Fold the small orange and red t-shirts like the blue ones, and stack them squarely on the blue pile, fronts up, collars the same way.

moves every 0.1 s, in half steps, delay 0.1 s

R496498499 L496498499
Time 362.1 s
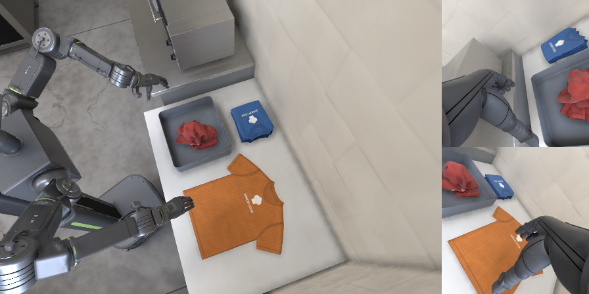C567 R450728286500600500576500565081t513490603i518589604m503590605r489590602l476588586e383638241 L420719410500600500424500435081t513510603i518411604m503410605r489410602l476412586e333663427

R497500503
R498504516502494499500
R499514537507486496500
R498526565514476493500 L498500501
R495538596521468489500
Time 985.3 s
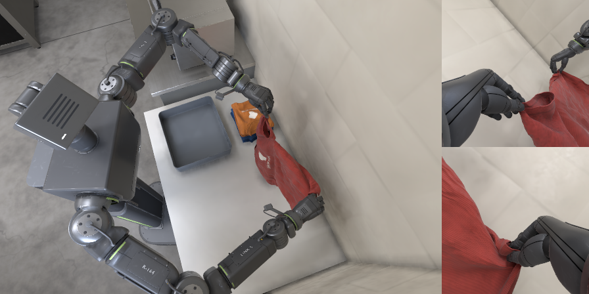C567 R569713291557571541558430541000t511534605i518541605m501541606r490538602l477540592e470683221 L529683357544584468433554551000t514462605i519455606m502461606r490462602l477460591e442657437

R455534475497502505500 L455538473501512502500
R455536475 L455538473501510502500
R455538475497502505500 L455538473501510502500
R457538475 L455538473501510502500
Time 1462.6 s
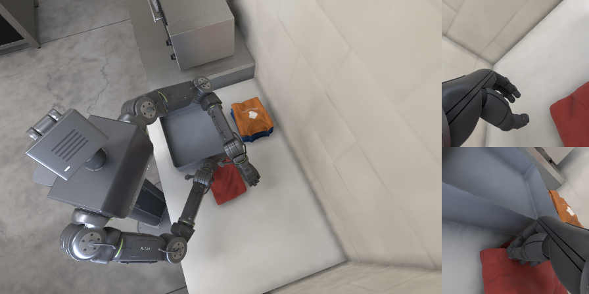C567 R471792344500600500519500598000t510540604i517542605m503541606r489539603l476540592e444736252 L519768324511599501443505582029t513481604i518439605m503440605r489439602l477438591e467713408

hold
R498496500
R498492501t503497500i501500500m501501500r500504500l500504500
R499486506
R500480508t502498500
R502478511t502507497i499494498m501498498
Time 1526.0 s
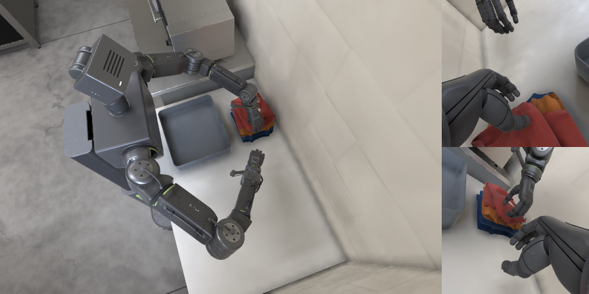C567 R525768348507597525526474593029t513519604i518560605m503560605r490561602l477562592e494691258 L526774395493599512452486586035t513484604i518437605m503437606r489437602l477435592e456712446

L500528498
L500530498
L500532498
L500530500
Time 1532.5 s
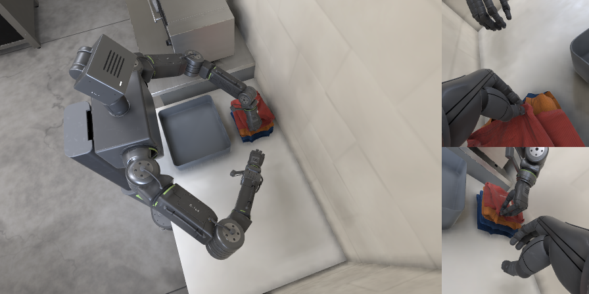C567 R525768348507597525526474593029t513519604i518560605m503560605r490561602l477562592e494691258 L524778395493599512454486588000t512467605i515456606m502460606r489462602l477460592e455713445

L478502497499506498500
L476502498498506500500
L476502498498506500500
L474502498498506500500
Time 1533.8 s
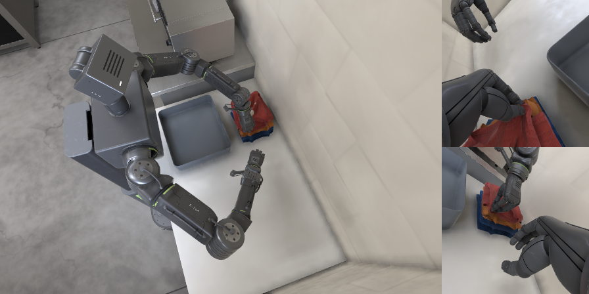C567 R525768348507597525526474593029t513519604i518560605m503560605r490561602l477562592e494691258 L517779393496599510461489591000t512467605i515456606m502460606r489462602l477460592e451715449

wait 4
L500504500
L500510498
L500514498
L500514498
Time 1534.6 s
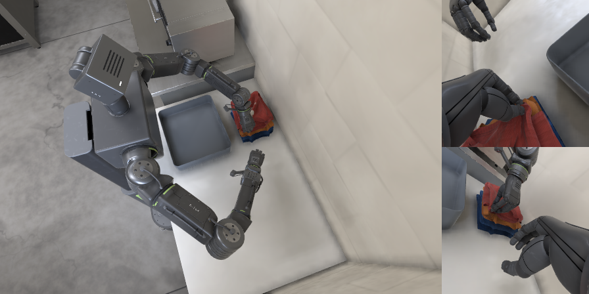C567 R525768348507597525526474593029t513519604i518560605m503560605r490561602l477562592e494691258 L517781393496599510461489591000t512467605i515456606m502460606r489462602l477460592e451715448

L500510498
hold
hold
hold
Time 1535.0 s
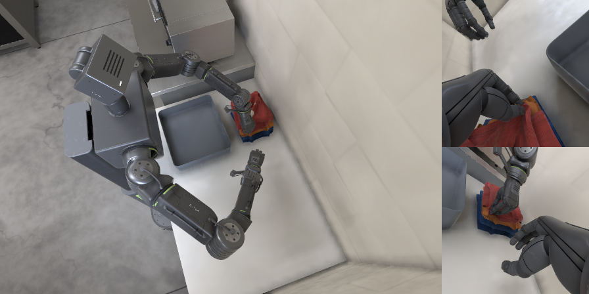C567 R525768348507597525526474593029t513519604i518560605m503560605r490561602l477562592e494691258 L517782393496599510461489591000t512467605i515456606m502460606r489462602l477460592e451716448

hold
Lt503480491i502513495m502505496r500497500l499498500
Lt502494497i502501499m501496499r499489501l498492501
Lt500508500i501489500m501484501r499484501l499484501
Lt499513500i499486499m500486500r500485500l500483500
Lt500515501i499485499m502484499r501492499l501489499
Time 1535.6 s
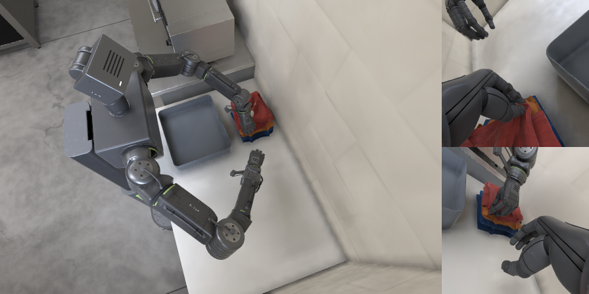C567 R525768348507597525526474593029t513519604i518560605m503560605r490561602l477562592e494691258 L517782393496599510461489591001t513468604i518454606m502454606r488453603l475452593e451716448

Lt500512500i500492500m501492499r501493499l501494499
Lt500504500i500498500m501497500l501497499
Lt500500499
Lt500498500m500501500
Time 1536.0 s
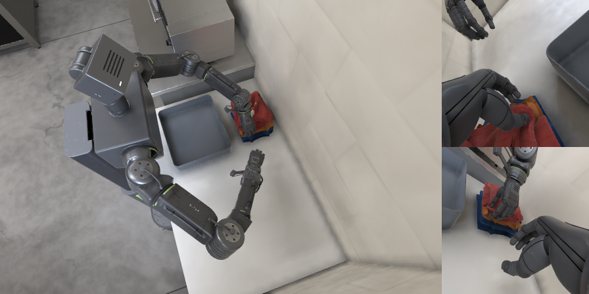C567 R525768348507597525526474593029t513519604i518560605m503560605r490561602l477562592e494691258 L517782393496599510461489591029t513482604i518441605m504440605r489441602l477440592e451716448

hold
L498496500
L500492500498500500500
L500486500
L502480499498498500500
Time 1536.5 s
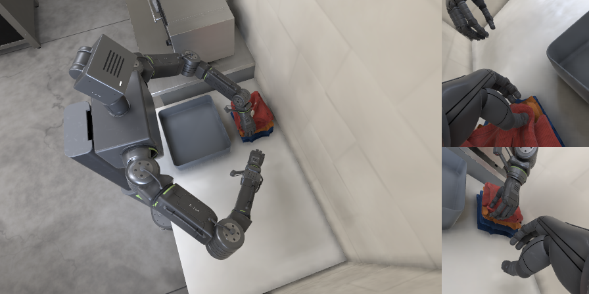C567 R525768348507597525526474593029t513519604i518560605m503560605r490561602l477562592e494691258 L517782393496599510461489591026t513480604i518441605m504441605r489441602l477439591e451716448

L505468497499496498500
L507456496497496497500e508480508
L510446494497496497500
L510438494494496499500
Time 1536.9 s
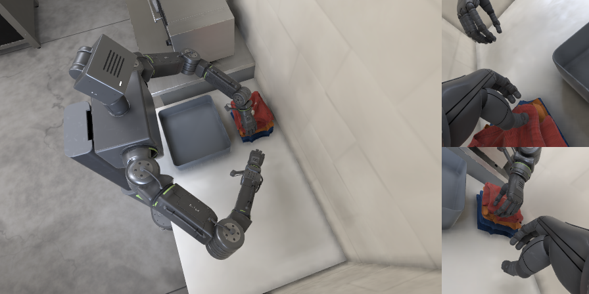C567 R525768348507597525526474593029t513519604i518560605m503560605r490561602l477562592e494691258 L519776392497600508459491591026t513480604i518441605m504441605r489441602l477439591e452713449

L510448494496496499500
L505464497
hold
hold
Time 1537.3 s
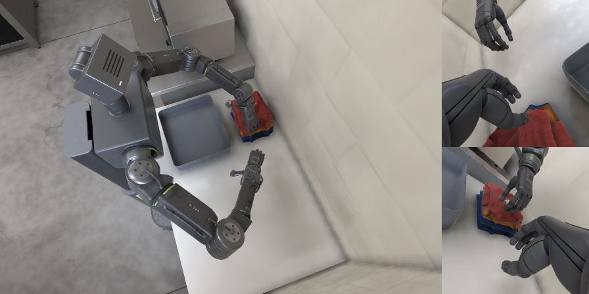C567 R525768348507597525526474593029t513519604i518560605m503560605r490561602l477562592e494691258 L520769392497600506458493590026t513480604i518441605m504441605r489441602l477439591e452711450

hold
hold
L507496506500498498500t500501500i500499500m500499500r500499500l500498500
L520492511501496496500
L536488519500492492500
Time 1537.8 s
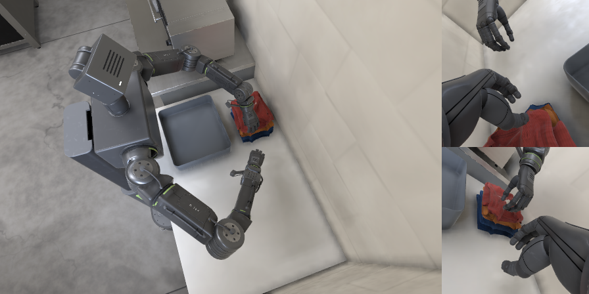C567 R525768348507597525526474593029t513519604i518560605m503560605r490561602l477562592e494691258 L521769392497600507457493590027t513480604i518441605m504441605r489440602l477438591e453711450

L551488527501490488500t500501500
L560488531501488486500
L564492534501488486500
L563496536501488486500
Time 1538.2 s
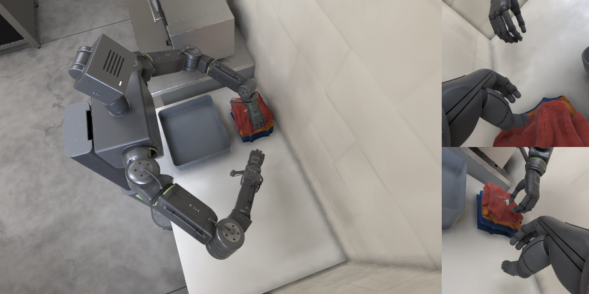C567 R525768348507597525526474593029t513519604i518560605m503560605r490561602l477562592e494691258 L530767396503600507451495587029t513481604i518440605m504440605r489440602l477438591e455710449

L563502536501488486500
L563506538504488484500
L561512536504488484500
L552512531503488486500
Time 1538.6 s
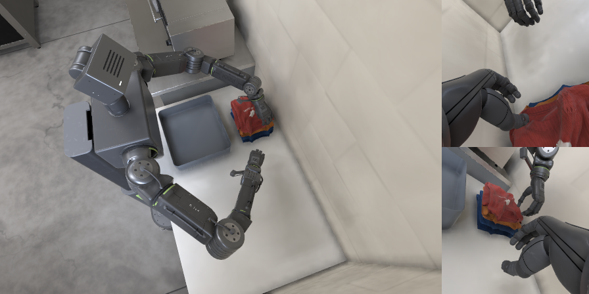C567 R525768348507597525526474593029t513519604i518560605m503560605r490561602l477562592e494691258 L540768401509599508446498584029t513481604i518440605m504440605r489440602l477438591e457710446

L541512525502492490500
L523508516502494492500
L510504509
hold
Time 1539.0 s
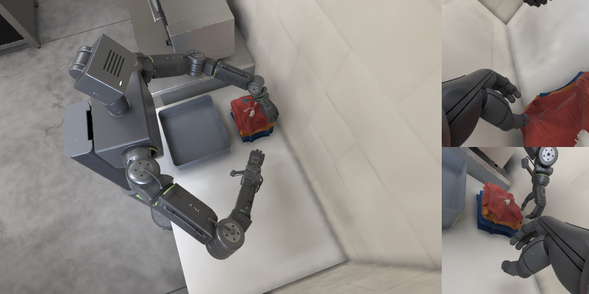C567 R525768348507597525526474593029t513519604i518560605m503560605r490561602l477562592e494691258 L546770405514599510443500582029t513481604i518440605m504440605r489440602l477438591e459711443

hold
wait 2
L498504500
L500508500
L500516500
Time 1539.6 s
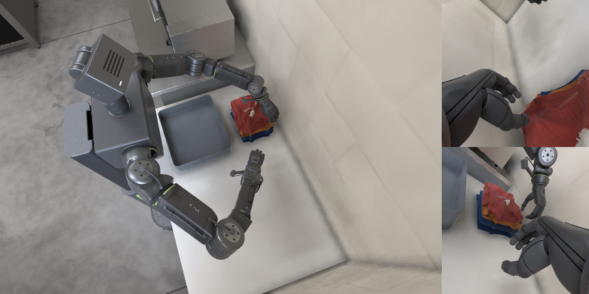C567 R525768348507597525526474593029t513519604i518560605m503560605r490561602l477562592e494691258 L547770406514598510442500582029t513481604i518440605m504440605r489440602l477438591e459711442

L500522502
L500528502
L500530502
L501530502
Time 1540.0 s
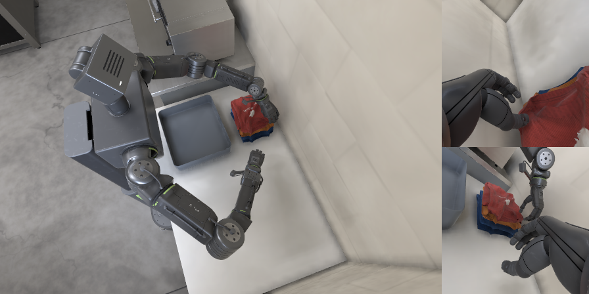C567 R525768348507597525526474593029t513519604i518560605m503560605r490561602l477562592e494691258 L547773406514598510442500582029t513481604i518440605m504440605r489440602l477438591e460712441

L501530502
L500526502
L500520502
hold
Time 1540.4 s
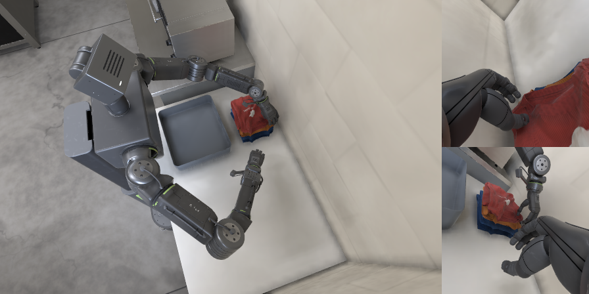C567 R525768348507597525526474593029t513519604i518560605m503560605r490561602l477562592e494691258 L548779406514598510442500582029t513481604i518440605m504440605r489440602l477438591e460714437

hold
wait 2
Lt500499500m500501500l500501500
Lt500495500i500505500m500505500r500504500l500506500
hold
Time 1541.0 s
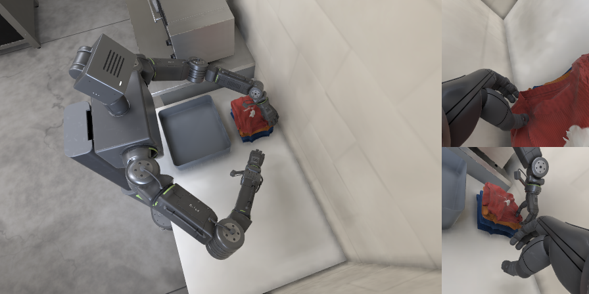C567 R525768348507597525526474593029t513519604i518560605m503560605r490561602l477562592e494691258 L548780406514598510442500582028t513481604i518440605m504441605r489440602l477438591e461715437

Lt500495500i500505500m500505500r500504500l500505500
Lt500496500i500505500m500505500r500504500l500505500
Lt500496500i500505500m500505500r500504500l500505500
Lt500496500i500505500m500506500r500504500l500505500
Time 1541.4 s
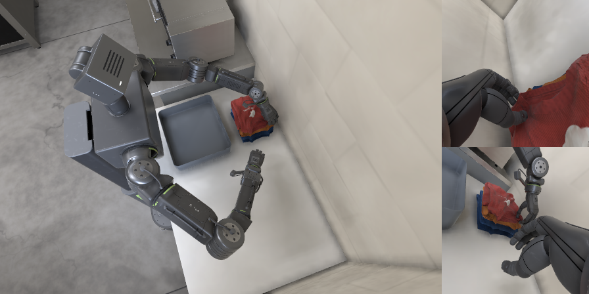C567 R525768348507597525526474593029t513519604i518560605m503560605r490561602l477562592e494691258 L548780406514598510442500582017t513476604i518446605m504447606r489445602l477445591e461715437

Lt500496500i500505500m500506500r500504500l500505500
Lt500496500i500505500m500506500r500504500l500505500
Lt500495500i500505500m500506500r500504500l500505500
Lt500495500i500506500m500506500r500504500l501505500
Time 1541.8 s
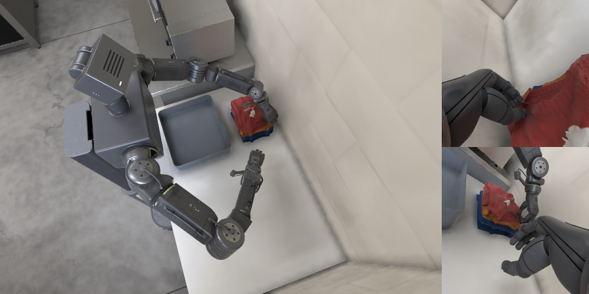C567 R525768348507597525526474593029t513519604i518560605m503560605r490561602l477562592e494691258 L548780406514598510442500582004t513470605i518453606m504455606r489450602l476452592e461715437

Lt500495500i500506499m500506499r500505500l501505500
Lt500495500i500507498m500505499r500505500l500505500
Lt500493499r500505500l500505500
Lt500494499i499503499m500502499r500506500l500503500
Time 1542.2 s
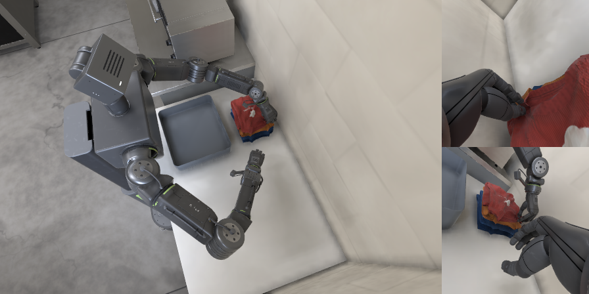C567 R525768348507597525526474593029t513519604i518560605m503560605r490561602l477562592e494691258 L548780406514598510442500582000t513469606i519457606m503459606r489456602l477458592e461715437

Lt501485495i498507497m500505497r500505500
Lt502477490i498512495m501507496
Lt503473488i498515494m501509496
hold
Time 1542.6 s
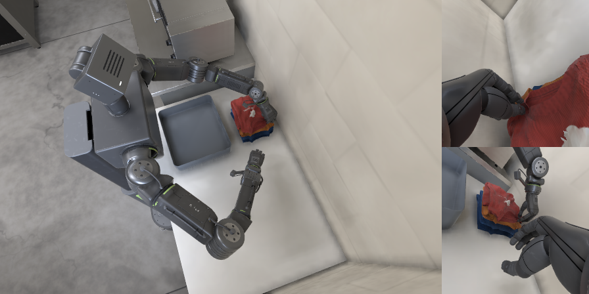C567 R525768348507597525526474593029t513519604i518560605m503560605r490561602l477562592e494691258 L548780406514598510442500582000t513467605i519456606m504459606r489462602l477460592e461715437

Lt503475488
Lt503474488i496515493
hold
hold
Lm502508495
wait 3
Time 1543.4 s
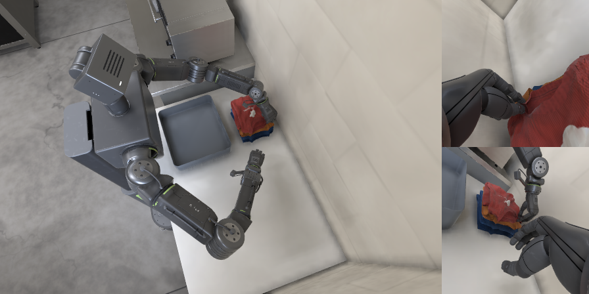C567 R525768348507597525526474593029t513519604i518560605m503560605r490561602l477562592e494691258 L548780406514598510442500582000t513466605i520457606m503460606r489462602l477460592e461715437

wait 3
L497500497
L499500496
L500500490
L501500486
L502498484
L502500484
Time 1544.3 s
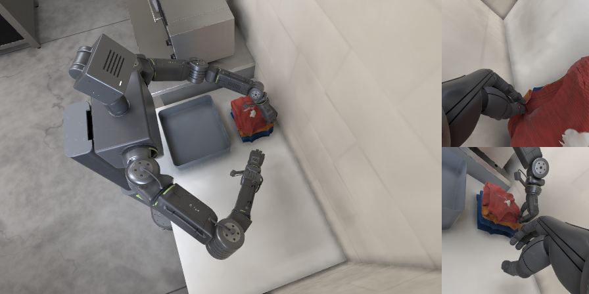C567 R525768348507597525526474593029t513519604i518560605m503560605r490561602l477562592e494691258 L548780405514598510442500582000t513466605i520457606m503460606r489462602l477460592e461715435

L504500483
L502500482
L502498484e514494487
L500498490
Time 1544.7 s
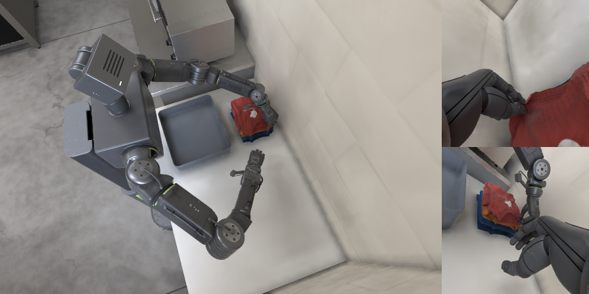C567 R525768348507597525526474593029t513519604i518560605m503560605r490561602l477562592e494691258 L549780402514598510442500582000t513466605i520457606m503460606r489462602l477460592e462715433

L499498494
hold
hold
hold
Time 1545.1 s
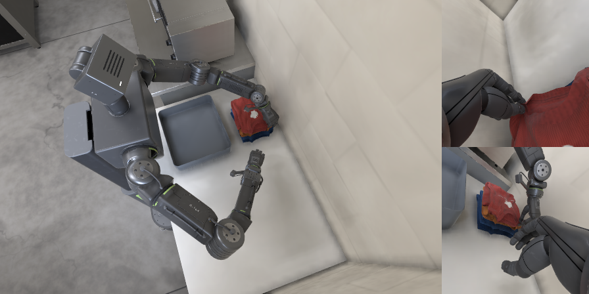C567 R525768348507597525526474593029t513519604i518560605m503560605r490561602l477562592e494691258 L550780401514598510442500582000t513466605i520457606m503460606r489462602l477460592e463714433

L499500498
hold
L501504494
L503504495
L504506493
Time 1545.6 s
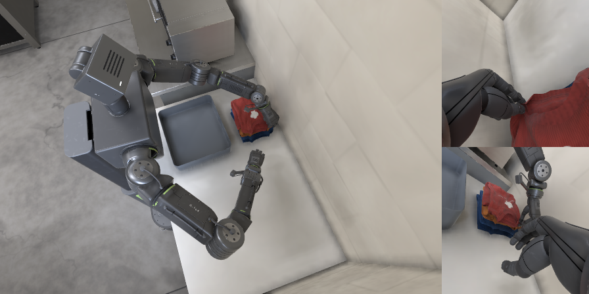C567 R525768348507597525526474593029t513519604i518560605m503560605r490561602l477562592e494691258 L550781400514598510442500582000t513466605i520457606m503460606r489462602l477460592e463714432

L504506493
L502506492
L501506494
hold
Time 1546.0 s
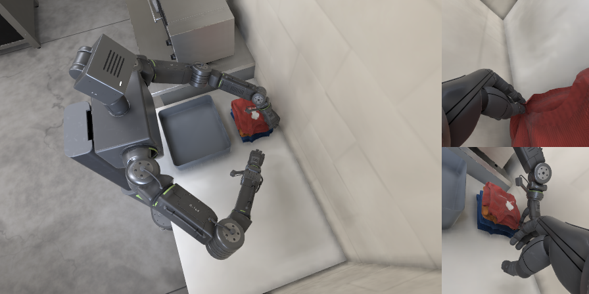C567 R525768348507597525526474593029t513519604i518560605m503560605r490561602l477562592e494691258 L551782399514598510442500582000t513466605i520457606m503460606r489462602l477460592e465714429

hold
hold
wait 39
Lt502479491i497512495m501505497r500497501l499498500
Lt501494497i498500499m500494499r499489501l498490501
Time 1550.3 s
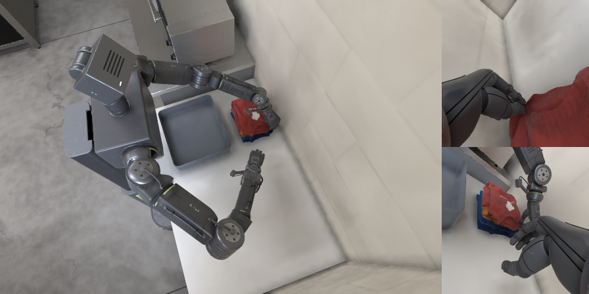C567 R525768348507597525526474593029t513519604i518560605m503560605r490561602l477562592e494691258 L551783399514598510442500582000t513466605i520457606m503460606r489462602l477460592e465714428

Lt500511499i498487500m500483499r499482501l499481501
Lt500516500i498484500r500483500l501481500
Lt500519500i499484499m501485500r501489499
Lt500510500i498492499m501493500r501494499l501494499
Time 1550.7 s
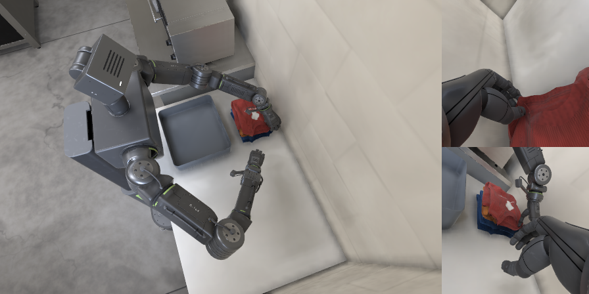C567 R525768348507597525526474593029t513519604i518560605m503560605r490561602l477562592e494691258 L551783399514598510442500582013t513473604i519447606m503447605r489446603l475444593e465714428

Lt500503500i499497500
Li499500500
Lr500499500
hold
L496494499
L496490499
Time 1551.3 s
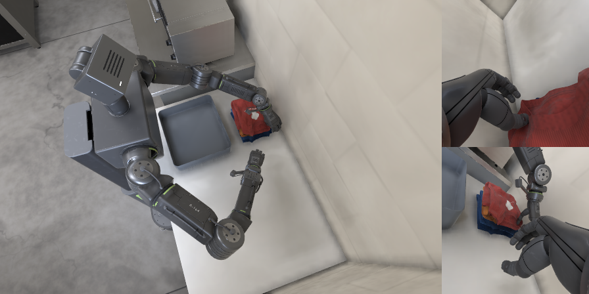C567 R525768348507597525526474593029t513519604i518560605m503560605r490561602l477562592e494691258 L552783399514598510442500582029t513481604i517440605m504440605r489439602l476438592e465714428

L495484497
L495478497
L493466494500500502500
L492454492
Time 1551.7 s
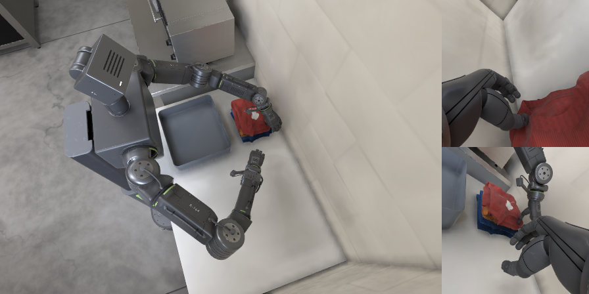C567 R525768348507597525526474593029t513519604i518560605m503560605r490561602l477562592e494691258 L551781398514598510442500582029t513482605i517440605m504440605r489439602l476438592e465714429

L490444489498500501500
L489436487498500501500
L489428485498500501500
L487422478495500503500
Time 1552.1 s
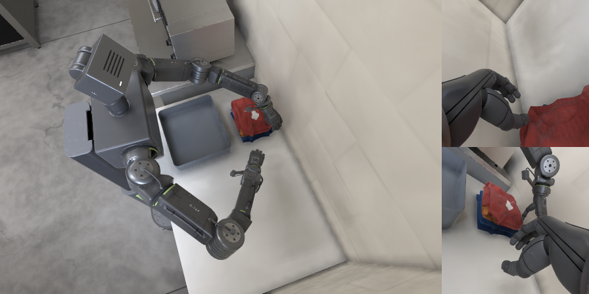C567 R525768348507597525526474593029t513519604i518560605m503560605r490561602l477562592e494691258 L551774397514599510442500582029t513482605i517440605m504440605r489439602l476438592e464712434

L483420475493498502500e501470529
L482416473491498502500e501468529
L480416472491496502500
L480414472
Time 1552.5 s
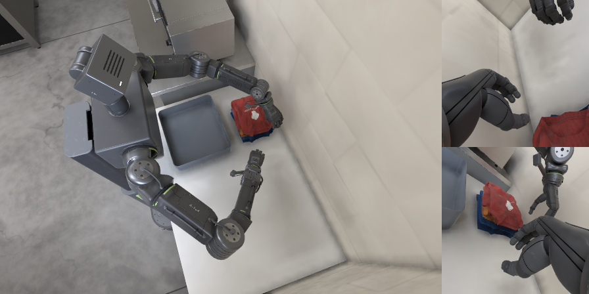C567 R525768348507597525526474593029t513519604i518560605m503560605r490561602l477562592e494691258 L549760392513599507441502581029t513482605i517440605m504440605r489439602l476438592e464706440

L482420473493498502500
L485428478494498501500
L488448483
hold
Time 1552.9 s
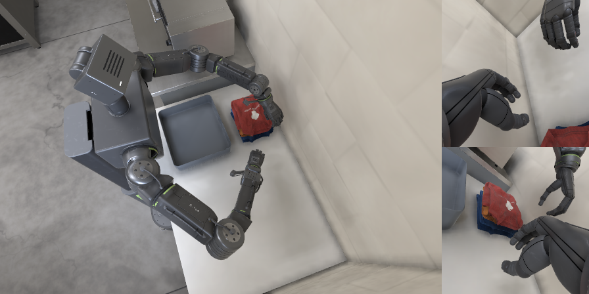C567 R525768348507597525526474593029t513519604i518560605m503560605r490561602l477562592e494691258 L546749388512599504440504580029t513482605i517440605m504440605r489439602l476438592e464703442

hold
L496494499
hold
hold
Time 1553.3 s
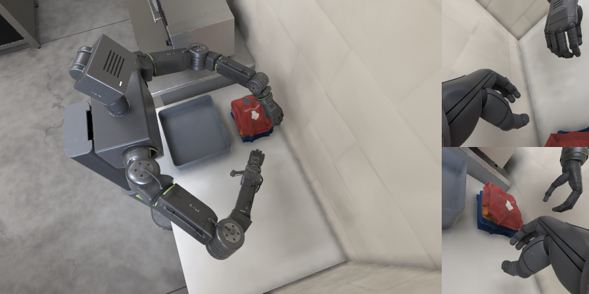C567 R525768348507597525526474593029t513519604i518560605m503560605r490561602l477562592e494691258 L546745387512599503440505580029t513482605i517440605m504440605r489439602l476438592e464702443

R494498501t500499500i500501500m500501500l500501500 L496498501m500499500
R493494496500502500500t500494500i500506500m500506500r500506500l500506500 L494496501t500506500i500494500m500494500r500494500l501494500
R490488491500504500500t500488500i500512500m500512500r500511500l500512500 L488490499498498501500t500512500i500488500m500488500r500488500l501488500
R486480482498506500500t500484500i500516500m500516500r500516500l500512500 L482484498t500516500i500484500m500484500r500485500l501487499
R483472475498508500500t500482500i500517500m500517500r500517500l500512498 L478478497496496501500t500518500i500483500m500483500r500484500l500488497
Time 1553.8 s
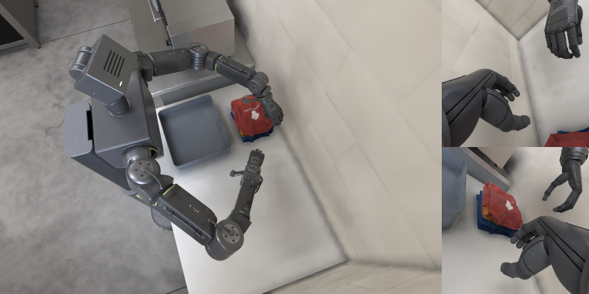C567 R525767347507597525527474593045t513511604i518568606m503569605r490569602l477571592e492692255 L545745387511599502440505580046t513489605i517431605m504431605r489431602l477428592e464701444

R480468471498508500500t500482499i500516499m500517500r500517500l500511496 L474476496t500518499i500484500m500483500r500484500l500488495
R479468468498508500500t500487499m500513500r500510500l500511495 L472474495496496501500t500513498i500489499m500487499l499489495
R479468466498508501500i500507499r500507500 L472474495i500494499r500492500
R479468466498510501500 L474474496495496503500
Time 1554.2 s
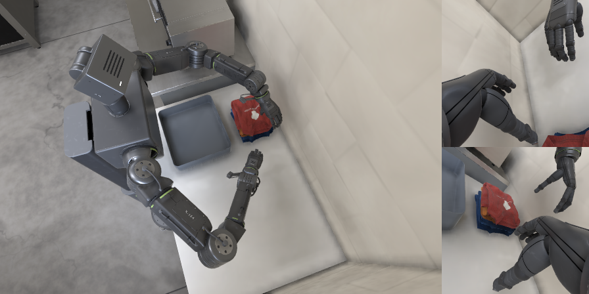C567 R523763343508597523531475592081t513492604i518586605m503587606r490587602l477584588e488692250 L542742386511599501439506579081t513508604i517413605m503413606r489414603l477415587e462701446

R479466466498510501500 L474474496
R479466468498510501500 L472474495495496503500
R479466468498510501500 L472474495
R479468468498508501500 L472472495496496501500
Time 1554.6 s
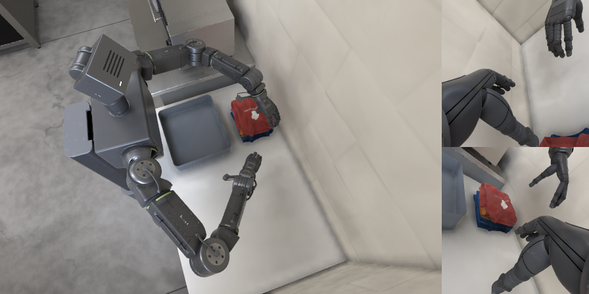C567 R520757337508597522536477590081t513490603i518588605m503590606r489590602l477587586e481689243 L538737385510600499437507577081t513511603i518411604m503410605r489410603l476412586e460700449

R479468466496508499500 L472472495496496501500
R481468469498508501500 L474474496
R482472473498508501500 L476478496498498501500
R487476478 L480482497498498501500
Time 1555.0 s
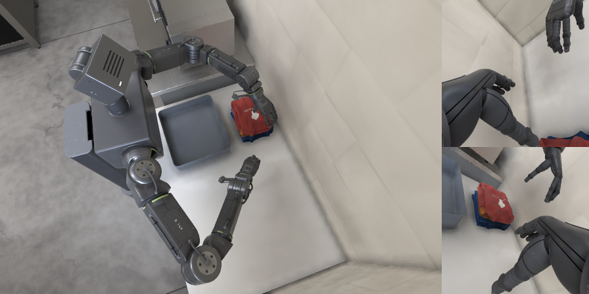C567 R517753332509598520540478589081t513490603i518588605m503590606r489590602l477587586e477687240 L534734384509600497435508576081t513511603i518411604m503410605r489410603l476412586e459699451

R491486487498504500500
R494492492
L496496501
hold
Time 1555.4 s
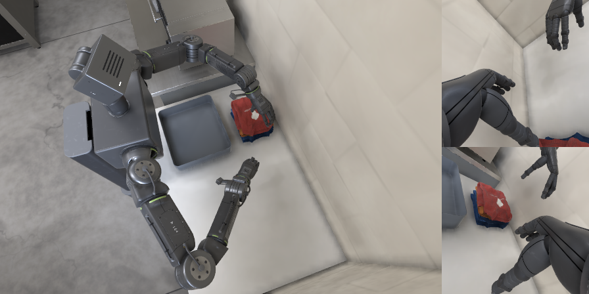C567 R516750329509598519542479588081t513490603i518588605m503590606r489590602l477587586e474685237 L532732384509600496435509575081t513511603i518411604m503410605r489410603l476412586e458699452

hold
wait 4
R500498502
hold
hold
